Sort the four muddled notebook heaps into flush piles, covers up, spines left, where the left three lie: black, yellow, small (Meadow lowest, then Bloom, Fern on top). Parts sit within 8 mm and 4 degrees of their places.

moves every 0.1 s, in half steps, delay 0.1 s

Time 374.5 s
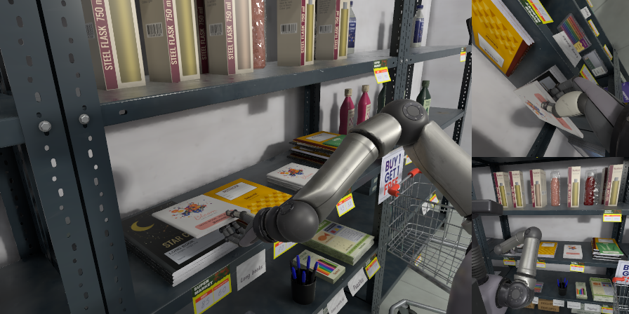C517 R495579415432481571487598514004t513538603i517554605m503554604r489553602e580531410

R578498610
R586498611
R592498609
R599498607
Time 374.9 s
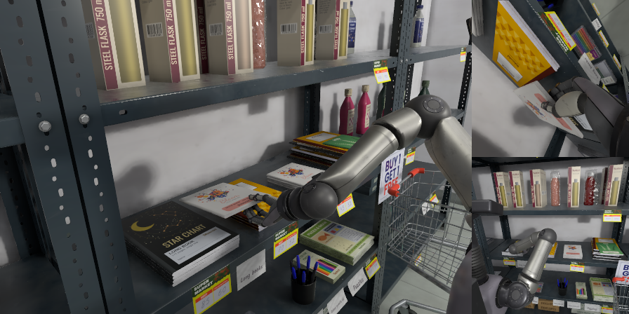C517 R508579434432481571487598514004t513538603i517554605m503554604r489553602e597531421

R605498608500498500500
R611498608e653544530
R616498612e658556517
R620498613
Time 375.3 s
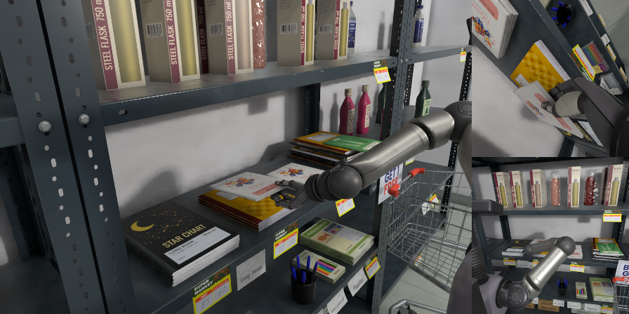C517 R527579453431481570487598513004t513538603i517554605m503554604r489553602e622536428

R622498614t501517492e656606499
R627498612e653644491
R631498607e635686482
R635500602502498501500e606716469
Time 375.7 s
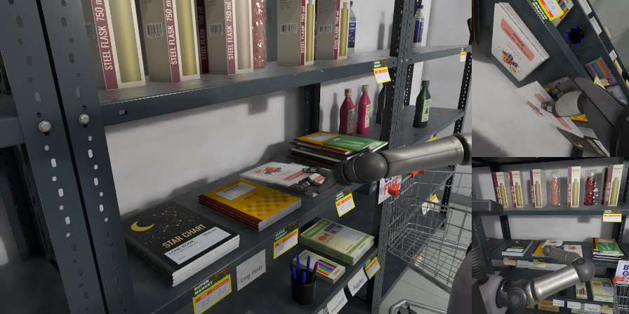C517 R549579473431482570487598513004t512538603i517553605m503554604r489554602e649553428

R642504600e575702453
R637506590e549650448
R621506575e535592451
R584510551497502497500
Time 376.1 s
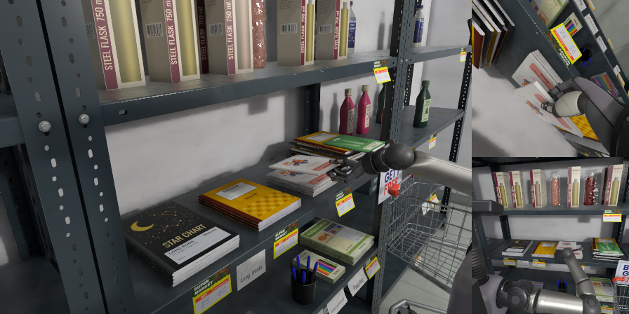C517 R572580489431481570487598513004t512537603i517553605m503554604r489554602e664586422

R543522527491500490500
R513534511484500481500
R499542504479500477500
R495536502482500480500
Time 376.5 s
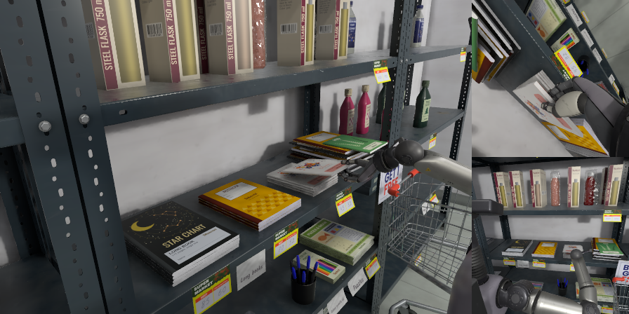C517 R580584494430491570493600507004t512537604i517553605m503554604r489554602e666590418

hold
R496508499496500494500t501509496i500495498m500498499r500499500
Rt500499500i500499500m500501500r500501500
Rt500498500i500502500m500502500r500502500
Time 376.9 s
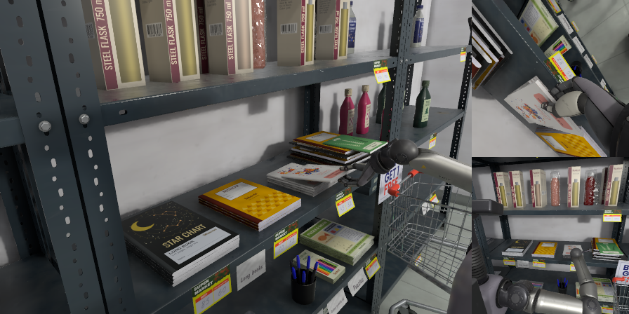C517 R580588495429501571501600500004t512538603i517554605m503554604r489554602e665586420

Rt500497500i500503500m500503500r500503500
Rt500496500i500504500m500504500r500504500
Rt500488500i500508500m500507500r500507500
Rt500486501i500508501m500507501
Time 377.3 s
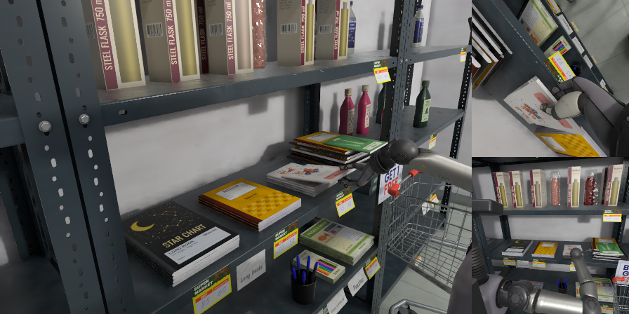C517 R580589495429501571501600500012t512534604i517558605m503558605r489558602e665586421

Ri500508501
Ri500503500
Rt500497500i500498500
Ri500495500
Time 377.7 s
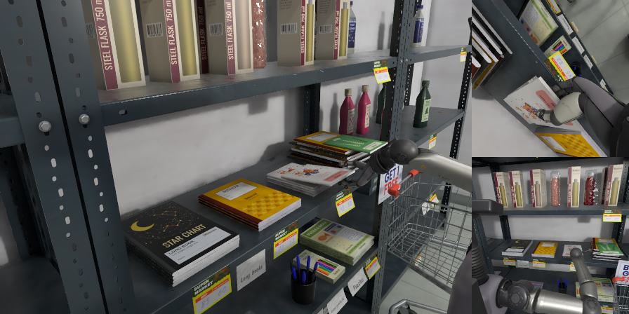C517 R580589495429501571501600500031t512521604i517566605m503564605r489563602e665586421

Ri500494500
R498500499497500497500i500495500m500499500
R497504501491500490500i500496499m500497499r500499500
R495510502480500480500i500496499m500495499r500497500
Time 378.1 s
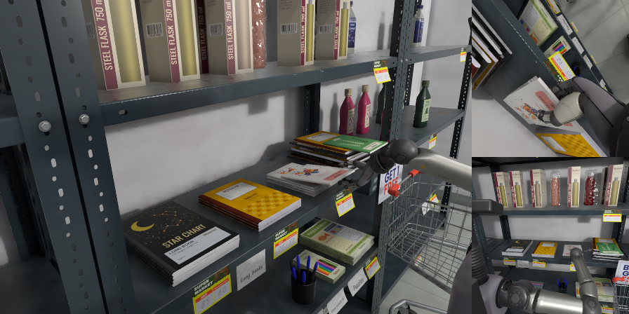C517 R580589495429502571502600499030t512520604i517561606m503564605r489563602e665586421

R492516504469500469500m500496500
R491518507460500459500
R491520507457500456500
R489516507460500459500
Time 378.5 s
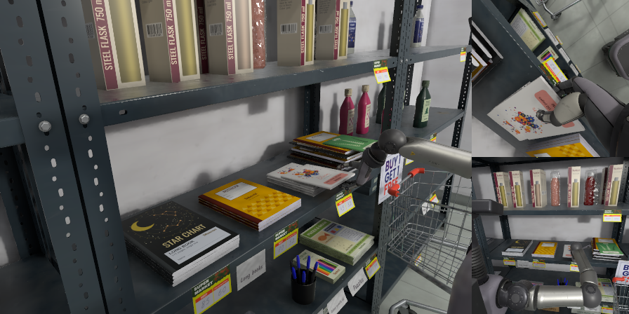C517 R579593496432528568520596480026t512520604i518559605m503560605r489560602e661575425

R490514505468500467500
R496508500479500477500i500499500
R505504493
R515500484i500501500
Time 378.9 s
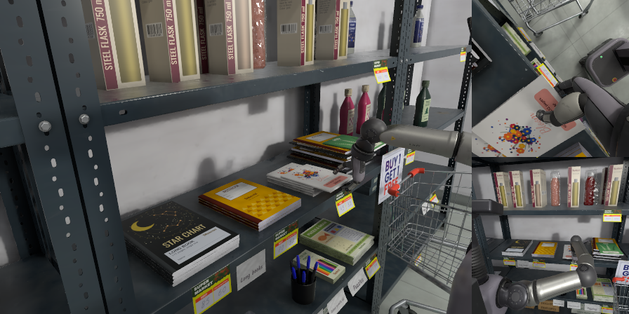C517 R578596496439552560537585463026t512520604i517558605m503560605r489560602e651560430

R522498476
R525498473
R524498475
R518500481
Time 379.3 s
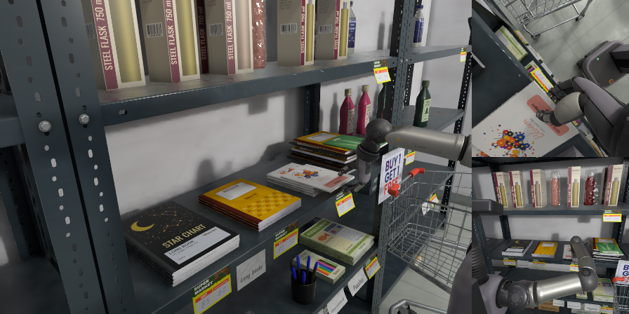C517 R582596493440553560537585463026t512520604i517558605m503560605r489560602e654563429

R509498488
hold
hold
hold
R501492479497486497500
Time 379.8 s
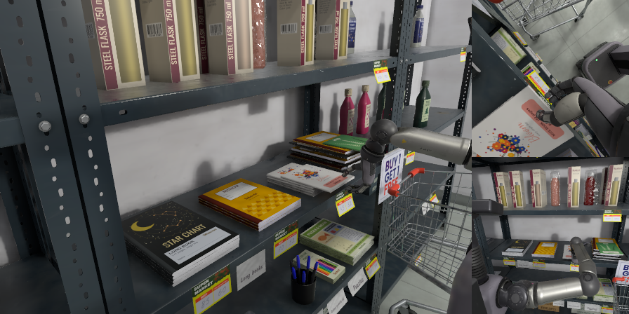C517 R583596491440553560537585463026t512520604i517559605m503560605r489560602e656566428

R500484461496472494500
R484476462496462494500
R465474480496462494500
R454482504498472495500
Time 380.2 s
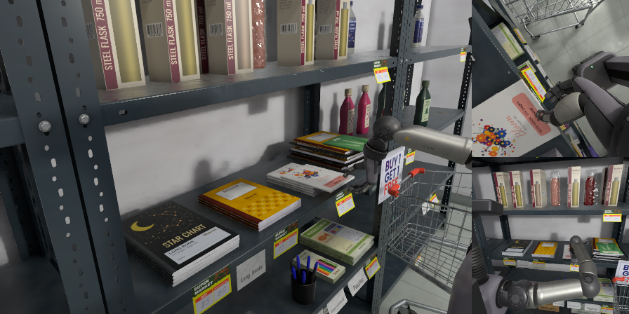C517 R583594486434555551544583466026t512520604i517559605m503560605r489560602e657567428

R453490523
R458496533
R460498538
R461498537
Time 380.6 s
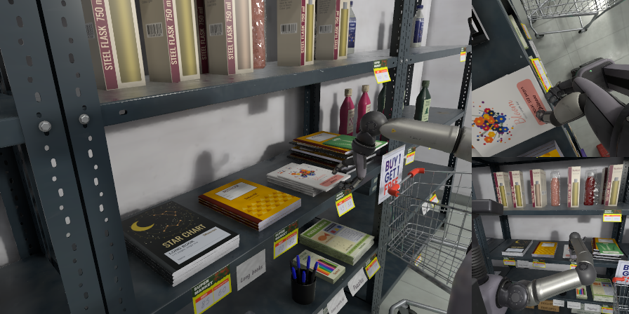C517 R575592489430557542550582471026t512520604i517559605m503560605r489560602e650558430

R464498533
R471498527500500500500
R478498519
hold
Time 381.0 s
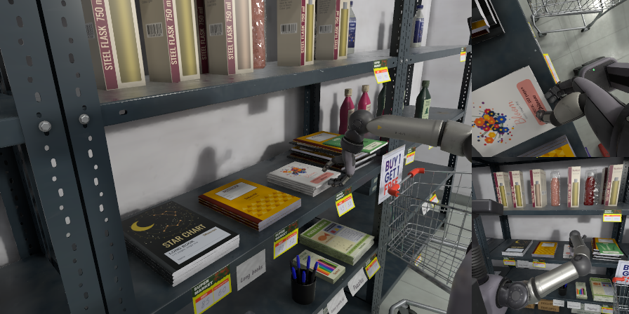C517 R569592495430558542550582471026t512520604i517559605m503560605r489560602e641554433

Ri500500501
R505494493
R512482485501502503500
R522454470508514512500
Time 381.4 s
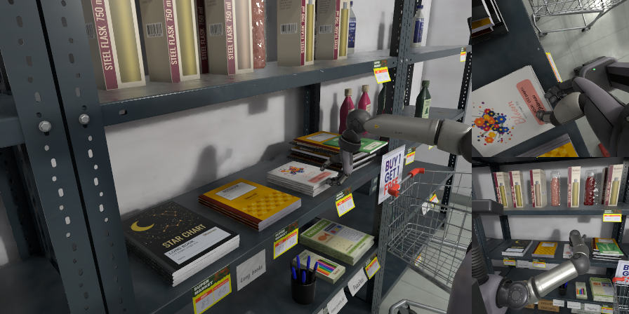C517 R568592496430557542549582471027t512520604i517559606m503560605r489560602e640553433

R528424459515526523500
R527404450523536530500
R522402453526538533500e563546479
R513430466519528524500
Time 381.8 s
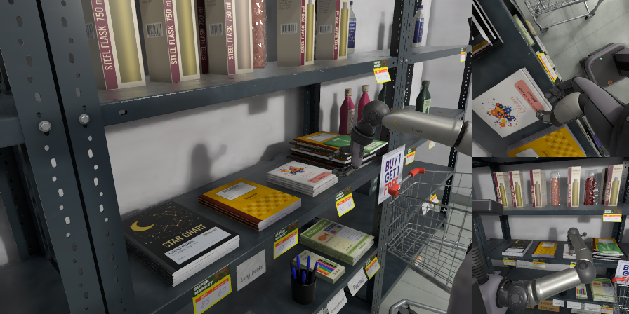C517 R573579490431544557534590473027t512520604i517559606m503560605r489560602e650556429

R506464483510516512500
R501488496
hold
hold
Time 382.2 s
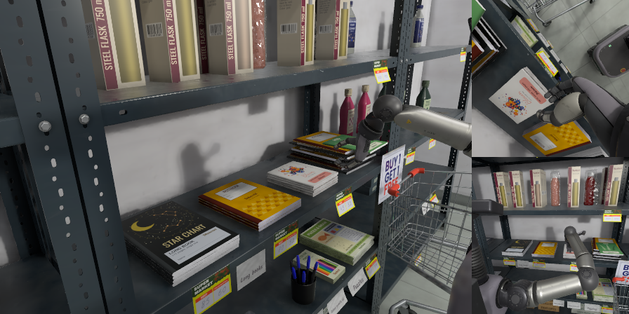C517 R574572487434534567524594476027t512520604i517559606m503560605r489560602e655560428

B500499500
B502491500
B505477500
B508462500
B511451500
